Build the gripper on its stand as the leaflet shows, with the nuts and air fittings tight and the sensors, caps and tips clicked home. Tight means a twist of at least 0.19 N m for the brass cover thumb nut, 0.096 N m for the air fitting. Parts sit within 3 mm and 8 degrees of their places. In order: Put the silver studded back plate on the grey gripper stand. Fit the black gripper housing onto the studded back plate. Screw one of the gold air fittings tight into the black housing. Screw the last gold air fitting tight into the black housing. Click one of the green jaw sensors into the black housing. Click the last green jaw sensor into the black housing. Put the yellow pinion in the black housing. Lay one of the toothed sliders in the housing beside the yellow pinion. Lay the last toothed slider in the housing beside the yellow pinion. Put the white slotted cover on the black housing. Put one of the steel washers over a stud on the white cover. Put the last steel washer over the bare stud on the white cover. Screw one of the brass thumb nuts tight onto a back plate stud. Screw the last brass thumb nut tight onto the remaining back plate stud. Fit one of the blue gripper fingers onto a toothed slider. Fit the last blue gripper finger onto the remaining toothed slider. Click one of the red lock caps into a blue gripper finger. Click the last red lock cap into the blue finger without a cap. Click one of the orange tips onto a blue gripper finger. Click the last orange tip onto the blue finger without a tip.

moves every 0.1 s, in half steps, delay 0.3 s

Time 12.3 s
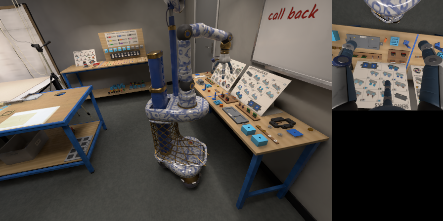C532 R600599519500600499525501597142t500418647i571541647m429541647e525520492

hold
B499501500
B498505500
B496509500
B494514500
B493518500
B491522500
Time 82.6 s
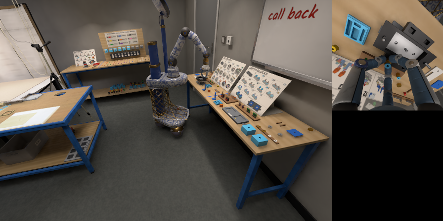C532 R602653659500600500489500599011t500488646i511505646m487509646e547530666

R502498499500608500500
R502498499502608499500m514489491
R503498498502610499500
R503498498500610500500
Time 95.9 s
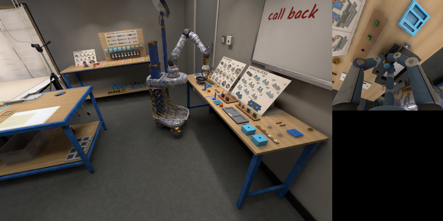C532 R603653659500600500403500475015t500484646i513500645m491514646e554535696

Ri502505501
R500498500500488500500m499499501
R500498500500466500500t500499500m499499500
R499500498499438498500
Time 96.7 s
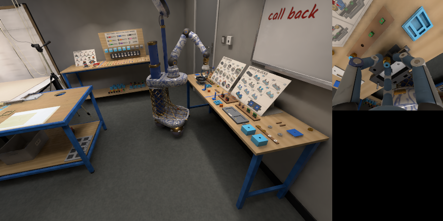C532 R602653659500600500413500450028t500478646i519511646m481511647e554534694

R500500500500452500500
R500500500500476500500t500504500i496498500m504498500
Rt500504500i496498500m505498500
Rt500499500i496498500m505498500
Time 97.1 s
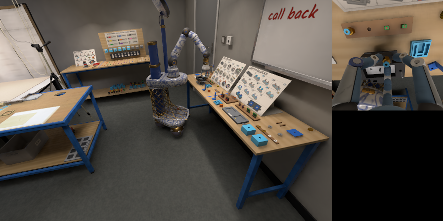C532 R602653659500600500463500407027t500479646i519511646m482511647e552532688

R500498500500500500500i496498500m505497500
Ri496498500m500500499
R500500500i496498500
Rt500501500i498499499m505497498
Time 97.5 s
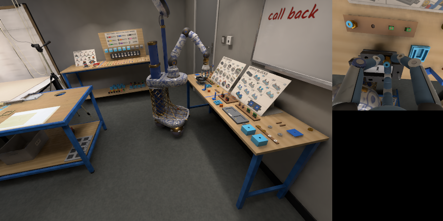C532 R602653659500600500474500404018t500483647i514508646m486508647e552532687

R498500501500512500500t500505498i495497496m510494496
R498500501500532500500t500506497i493496495m511493495
R500500500500558500500t500506498i492495496m510494495
R501500502501584502500t500507497i491495495m511493494
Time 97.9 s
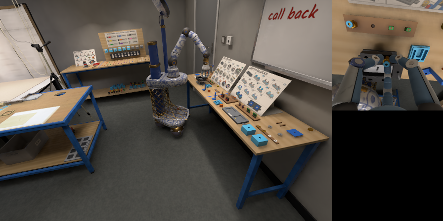C532 R602653659500600500473500404015t500481646i511507646m487508647e552532687

R501500502503600501500t500508497i488495494m512491493
R500500500500604500500t500509496i486496493m512488492e509512537
R500500500501604502500t500510495i483496491m512485491
R501500502501604502500t500509496i485500493m508484492
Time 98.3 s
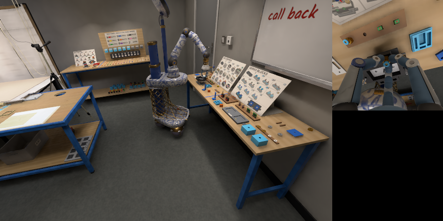C532 R602653659500600500429500430012t500483646i512504646m491509646e553533690

R501500502501590502500t500509496i483502493m509481491
R502498503500568500500t500510495i482503492m509478489
R502498503500542500500m507478490
R501500502500518500500i485500492m505477490
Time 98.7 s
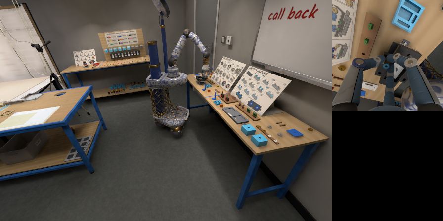C532 R602653659500600500400500500010t500485645i511500644m495512645e555536698

Rt501512494i486501493m504476490
Rt501513494i486501494m506476490
hold
hold
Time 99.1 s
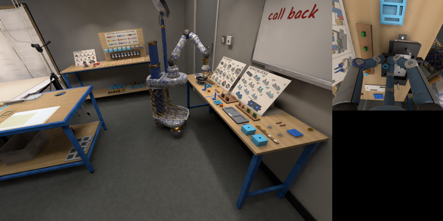C532 R602653659500600500404500527008t500484645i507503643m496511645e556537701

R503498505t500507497i494500497m504488495
Rt500499500i501500500m501500500
Rt500499500i501501500m499500500
Rt500498500i501501500m498500500
Rt500498500i500501499m497499500
Rt500497500i501502499m496500500
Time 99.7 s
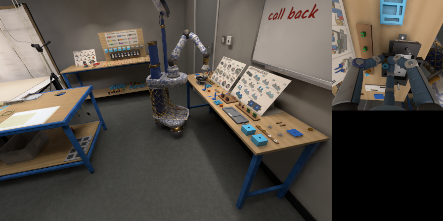C532 R602653659500600500404500527011t500483646i509503644m496513645e556537701

Rt500495500i506505500m488502501
Rt500497500i508507501m485500501
Rt500499500i509507502m485499501
Ri504504502m493497501
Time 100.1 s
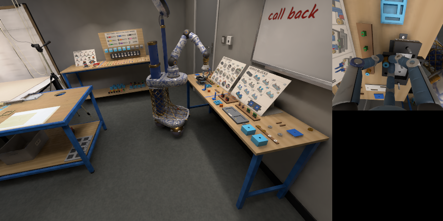C532 R602653659500600500404500527016t500480646i511505644m494514645e556537701

R499500498500488500500t500501501i501501502m499498501
R500500500500470500500i499499501
R500498500500444500500m502499500
R500498500499420498500m501499500
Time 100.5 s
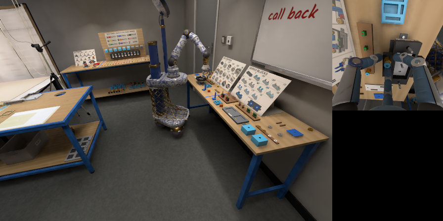C532 R602653659500600500403500525030t500478646i520512646m479512646e556537701

R499500498499406498500
R499500498499400498500
R502498499499400498500
R500498500499400498500
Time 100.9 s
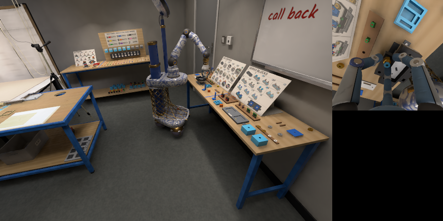C532 R602653659500600500403500477027t500478647i519511647m481511647e555535697

R500500500499400498500
R500498500499402498500
R500498500500406500500
R499500498500414500500
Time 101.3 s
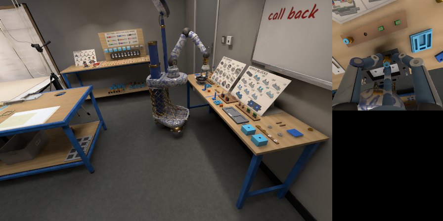C532 R602653659500600500446500416027t500478647i518511647m481511647e553533690

R501500497499434498500t500506500i495497500m505497500
R500500500499458498500
R500500500500478500500t500506500i495497500m505497500
Rt500500499i495497500m505497500
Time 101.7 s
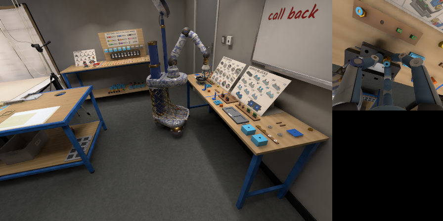C532 R602653659500600500511500401027t500479647i518510647m481511647e551531685

R500498500i495497500m505497500
Rt500502499i498499499m501499499
Rt500508498i493496496m506496496
Rt500512496i487493492m512493492
